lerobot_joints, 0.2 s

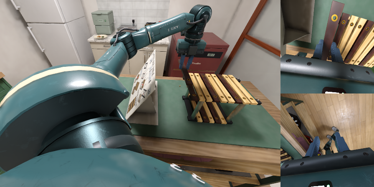R joints 140 74 -125 107 -74 99 -103, 388 -391 322, 0 1 -100, -73 -68 0, 46. L joints 89 52 -71 76 -95 107 76, 525 368 290, 0 0 -100, 79 -61 0, 23. Torso joints 473. Base. Head 57 43. Camera 74 70 567, 40 62 -68, 84 -54 0
{"right_j1.pos": 140.0, "right_j2.pos": 74.3, "right_j3.pos": -125.5, "right_j4.pos": 107.0, "right_j5.pos": -74.0, "right_j6.pos": 99.1, "right_j7.pos": -103.3, "right_grip.pos": 41, "left_j1.pos": 88.7, "left_j2.pos": 52.4, "left_j3.pos": -71.0, "left_j4.pos": 76.5, "left_j5.pos": -94.8, "left_j6.pos": 107.4, "left_j7.pos": 75.7, "left_grip.pos": 21, "t1.pos": 473.5, "forward.pos": 0.0, "left.pos": 0.0, "turn_left.pos": 0.0, "pan.pos": 57.2, "tilt.pos": 42.9}

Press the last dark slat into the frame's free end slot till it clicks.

{"right_j1.pos": 140.0, "right_j2.pos": 74.3, "right_j3.pos": -125.5, "right_j4.pos": 106.9, "right_j5.pos": -74.0, "right_j6.pos": 99.0, "right_j7.pos": -103.3, "right_grip.pos": 41, "left_j1.pos": 88.2, "left_j2.pos": 41.6, "left_j3.pos": -72.7, "left_j4.pos": 65.5, "left_j5.pos": -97.8, "left_j6.pos": 104.0, "left_j7.pos": 74.9, "left_grip.pos": 0, "t1.pos": 473.5, "forward.pos": 0.0, "left.pos": 0.0, "turn_left.pos": 0.0, "pan.pos": 57.1, "tilt.pos": 42.9}
